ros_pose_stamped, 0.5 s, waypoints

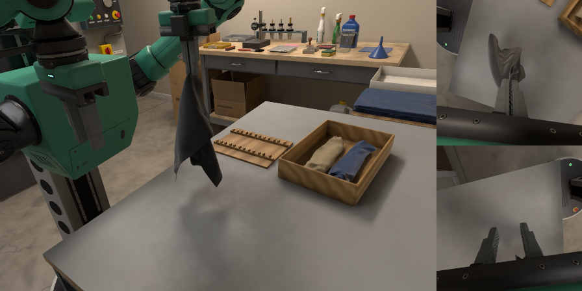R 442 -238 321, 1 1 -100, -99 16 0, 34. L 462 42 364, 1 -1 -100, 99 15 0, 2. Base. Camera 830 -488 514, -45 76 -48, 87 48 -6
right_pose: {position: {x: 0.4421, y: -0.2382, z: 0.3208}, orientation: {x: -0.648, y: 0.762, z: 0.001, w: 0.004}}
right_gripper: {position: 0.0342}
left_pose: {position: {x: 0.4617, y: 0.0416, z: 0.3645}, orientation: {x: 0.654, y: 0.757, z: 0.000, w: 0.004}}
left_gripper: {position: 0.0022}
base: {forward: 0.0000, left: 0.0000, turn_left: 0.000}

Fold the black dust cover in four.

right_pose: {position: {x: 0.4399, y: -0.2788, z: 0.3053}, orientation: {x: -0.648, y: 0.762, z: -0.002, w: 0.001}}
left_pose: {position: {x: 0.4541, y: 0.0153, z: 0.3659}, orientation: {x: 0.525, y: 0.851, z: -0.004, w: 0.003}}
left_gripper: {position: 0.0000}
base: {forward: -0.0001, left: -0.0001, turn_left: 0.000}
